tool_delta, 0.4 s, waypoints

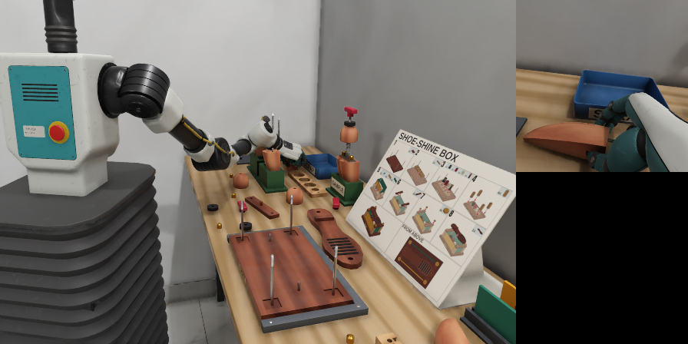R 133 505 1554, 10 86 50, 99 -10 -1, 29, tips 16 27 123, 23 71 125, 6 72 125, -10 40 61, -21 40 55. Base. Camera 536, 0 33 94, 100 1 0

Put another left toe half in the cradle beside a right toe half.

R516503473500500500485t502526491i499483495m499484494r500500497l500501497 B500500500
